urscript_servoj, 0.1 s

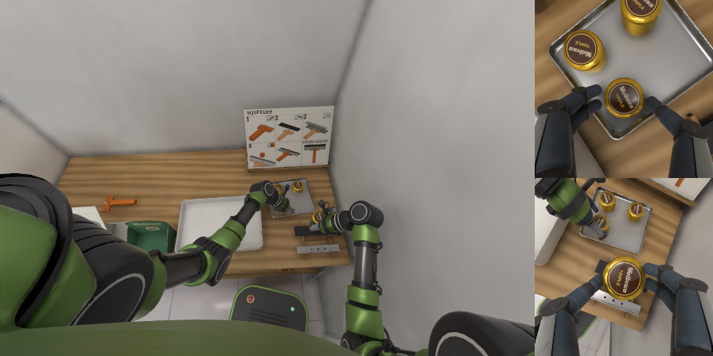R joints -1 -10 112 40 -103 44, 450 -120 202, 45 21 -87, 67 -73 17, 52, tips 0 -35 145, 12 34 146, -12 34 147. L joints -14 11 63 43 -65 59, 551 35 46, 37 -7 -93, -36 -93 -7, 60, tips 0 39 146, 12 -38 147, -12 -38 147. Torso joints 830. Base. Head 12 58. Camera 101 14 1002, 52 11 -85, 21 -98 0
servoj([-0.0103, -0.1769, 1.9505, 0.6984, -1.8038, 0.7761]) # right
rq_move(150) # right
set_thumb([0.000, -0.035, 0.145]) # right
set_index([0.012, 0.034, 0.146]) # right
set_middle([-0.012, 0.034, 0.147]) # right
servoj([-0.2452, 0.1835, 1.1031, 0.7548, -1.1407, 1.0214]) # left
rq_move(133) # left
set_thumb([0.000, 0.039, 0.146]) # left
set_index([0.012, -0.038, 0.147]) # left
set_middle([-0.012, -0.038, 0.147]) # left
set_torso([0.830])
set_base([0.000, 0.000, 0.0000])
set_head([0.2074, 1.0112])

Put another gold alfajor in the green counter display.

servoj([-0.0102, -0.1776, 1.9517, 0.6986, -1.8040, 0.7761]) # right
rq_move(180) # right
set_thumb([0.000, -0.027, 0.144]) # right
set_index([0.012, 0.028, 0.145]) # right
set_middle([-0.012, 0.027, 0.146]) # right
servoj([-0.2458, 0.1956, 1.0493, 0.7677, -1.1065, 0.9869]) # left
rq_move(149) # left
set_thumb([0.000, 0.034, 0.146]) # left
set_index([0.012, -0.033, 0.147]) # left
set_middle([-0.012, -0.033, 0.147]) # left
